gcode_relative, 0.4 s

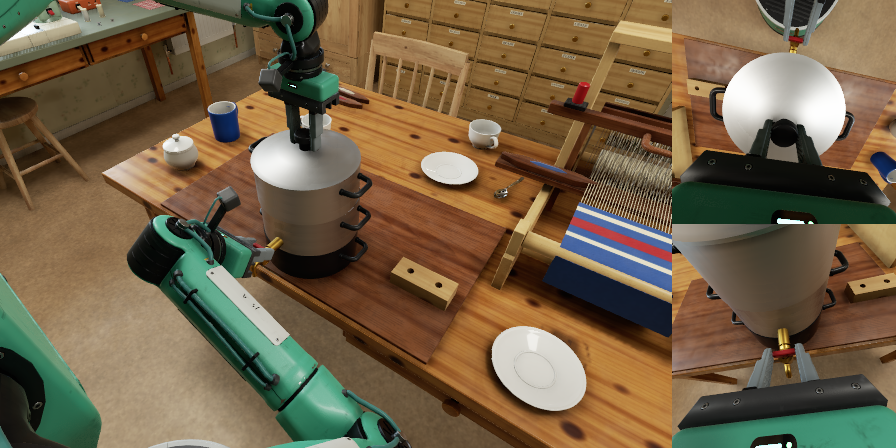R 453 78 126, 76 8 -65, 10 -100 -2, 33. L 600 92 277, 0 0 -100, -11 99 0, 33. Base. Camera 161 -357 661, 55 48 -68, 65 -76 0

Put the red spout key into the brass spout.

T1 G91 G1 X-0.8 Y0.2 Z8.2 A-0.4 B1.2 C-0.1 S0.5
T2 G91 G1 X0.5 Y0.2 Z-0.3 A0.0 B0.0 C0.0 S0.0
